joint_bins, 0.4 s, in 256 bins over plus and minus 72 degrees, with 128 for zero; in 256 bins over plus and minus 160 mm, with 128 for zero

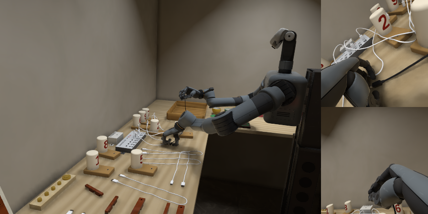R joints 16 54 -31 110 -2 3 104, 608 -106 259, 32 87 -37, 82 -7 56, 0, tips 18 41 123, 24 50 125, 6 58 125, -14 43 56. L joints 51 47 -75 96 26 -59 78, 624 107 -1, -1 -1 -100, -100 0 1, 14, tips 18 -25 107, 26 -68 108, 6 -44 75, -13 -40 67. Torso joints 695. Base. Camera 224 1406 607, 33 -91 -26, -94 -34 3

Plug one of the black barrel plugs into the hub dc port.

128 128 128 128 128 128 128 0 128 128 128 128 128 128 128 128 128 128 128 128 128 128 128 128 127 128 128 18 127 129 129 128 128 130 128 128 128 128 128 128 128 128 128 128
